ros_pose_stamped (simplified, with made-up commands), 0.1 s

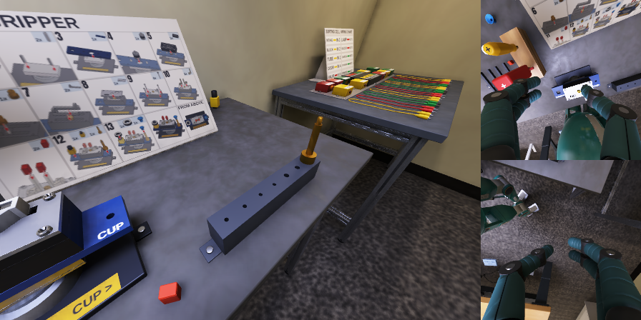R 329 -329 274, 0 -1 -100, 85 -53 0, 22, tips 0 -20 145, 12 19 146, -12 20 147. L 331 328 277, -1 0 -100, 29 -96 0, 62, tips 0 40 146, 12 -39 146, -12 -39 147. Base. Head 0 38. Camera 195 0 235, 79 0 -61, 0 -100 0
right_pose: {position: {x: 0.3295, y: -0.3288, z: 0.2742}, orientation: {x: 0.874, y: 0.486, z: -0.003, w: 0.003}}
right_gripper: {position: 0.0224}
right_thumb: {thumb_x: 0.0000, thumb_y: -0.0202, thumb_z: 0.1454}
right_index: {index_x: 0.0115, index_y: 0.0190, index_z: 0.1464}
right_middle: {middle_x: -0.0115, middle_y: 0.0196, middle_z: 0.1468}
left_pose: {position: {x: 0.3313, y: 0.3281, z: 0.2767}, orientation: {x: 0.989, y: 0.148, z: -0.003, w: 0.001}}
left_gripper: {position: 0.0619}
left_thumb: {thumb_x: 0.0000, thumb_y: 0.0402, thumb_z: 0.1458}
left_index: {index_x: 0.0115, index_y: -0.0389, index_z: 0.1462}
left_middle: {middle_x: -0.0115, middle_y: -0.0389, middle_z: 0.1469}
base: {forward: 0.0000, left: 0.0000, turn_left: 0.000}
head: {pan: -0.002, tilt: 0.659}

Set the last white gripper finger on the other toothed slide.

right_pose: {position: {x: 0.3295, y: -0.3291, z: 0.2741}, orientation: {x: 0.874, y: 0.486, z: -0.004, w: 0.003}}
right_thumb: {thumb_x: 0.0000, thumb_y: -0.0195, thumb_z: 0.1457}
right_index: {index_x: 0.0115, index_y: 0.0189, index_z: 0.1464}
right_middle: {middle_x: -0.0115, middle_y: 0.0197, middle_z: 0.1466}
left_pose: {position: {x: 0.3313, y: 0.3278, z: 0.2767}, orientation: {x: 0.989, y: 0.148, z: -0.002, w: 0.002}}
left_gripper: {position: 0.0618}
left_thumb: {thumb_x: 0.0000, thumb_y: 0.0401, thumb_z: 0.1458}
left_index: {index_x: 0.0115, index_y: -0.0392, index_z: 0.1462}
left_middle: {middle_x: -0.0115, middle_y: -0.0388, middle_z: 0.1470}
base: {forward: 0.0008, left: 0.0046, turn_left: -0.053}
